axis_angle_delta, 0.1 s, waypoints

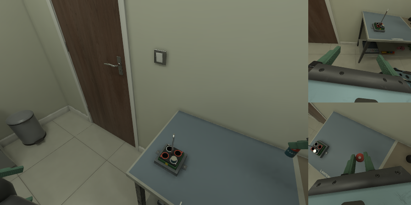R 552 -320 255, 53 28 -80, 47 -89 0, 24. L 201 448 199, 76 -37 -53, -45 -89 -3, 110. Base. Camera 134 28 629, 77 25 -58, 31 -95 0

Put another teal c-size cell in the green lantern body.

right position: 0.0 0.0 0.0; rotation: 0.69 -0.39 -0.61 0.3; gripper: 1.4
left position: 0.0 -0.1 0.0
base: -0.1 0.5 0.2
